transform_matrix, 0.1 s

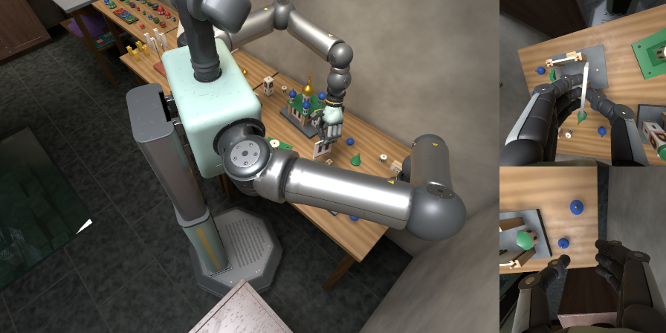R 524 -321 972, 0 0 -100, 36 -93 0, 39, tips 0 -29 145, 23 27 147, 0 28 147, -23 28 146. L 440 -22 1026, -21 -29 -94, -13 96 -26, 0, tips 0 11 144, 23 -6 146, 0 -6 146, -23 -6 146. Base. Camera -33 -574 1865, 16 54 -82, 93 -36 -5
right matrix: 0.931 0.364 0.005 0.524 0.364 -0.931 0.003 -0.321 0.006 -0.001 -1.000 0.972; gripper: 0.039; thumb: 0.000 -0.029 0.145; index: 0.023 0.027 0.147; middle: 0.000 0.028 0.147; ring: -0.023 0.028 0.146
left matrix: -0.968 -0.134 -0.211 0.440 -0.071 0.956 -0.285 -0.022 0.240 -0.261 -0.935 1.026; gripper: 0.000; thumb: 0.000 0.011 0.144; index: 0.023 -0.006 0.146; middle: 0.000 -0.006 0.146; ring: -0.023 -0.006 0.146
base: 0.000 0.000 0.000

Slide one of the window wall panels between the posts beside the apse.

right matrix: 0.931 0.364 0.005 0.524 0.364 -0.931 0.004 -0.321 0.006 -0.002 -1.000 0.972; index: 0.023 0.027 0.146
left matrix: -0.949 -0.247 -0.197 0.452 -0.188 0.943 -0.275 -0.077 0.253 -0.224 -0.941 1.031; thumb: 0.000 -0.018 0.127; index: 0.023 0.009 0.138; middle: 0.000 0.009 0.138; ring: -0.023 0.010 0.138
